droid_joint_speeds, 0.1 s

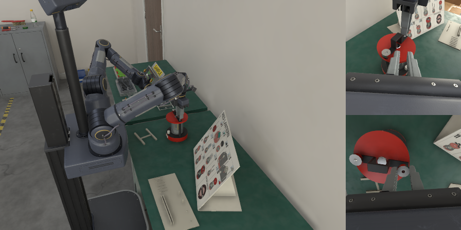R joints 3 58 45 88 -59 71 -132, 486 -11 180, 1 0 -100, 25 -97 0, 24. L joints 71 53 63 130 -165 -8 -106, 422 114 207, 44 -79 -42, -87 -49 1, 14. Torso joints 585. Base. Camera 59 -1211 983, 26 81 -53, 95 -31 -1

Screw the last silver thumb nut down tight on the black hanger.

[0.03, 0.03, -0.03, 0.04, -0.04, -0.06, 0.01, 0.86, 0.00, 0.00, 0.00, 0.00, 0.00, 0.00, 0.00, 0.87, 0.000, 0.000, 0.000, 0.00]
